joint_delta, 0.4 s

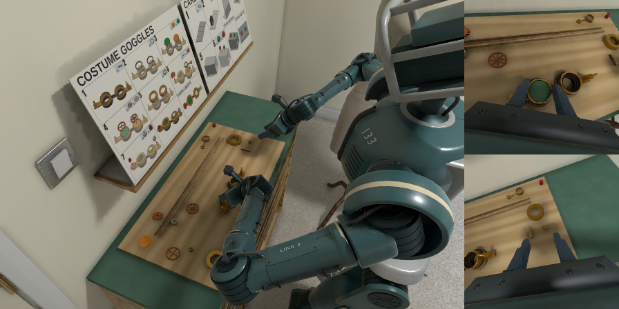R joints 42 67 -72 130 19 -69 -101, 435 -267 105, 65 -7 -76, -10 -100 1, 47. L joints 62 31 -99 110 19 -60 -107, 462 25 57, 59 -29 -75, -44 -90 1, 46. Torso joints 443. Base. Camera 196 625 911, 27 -65 -71, -92 -39 0

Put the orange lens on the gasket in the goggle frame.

R500500500500500499500500 L511516507505516498499513 B500500500
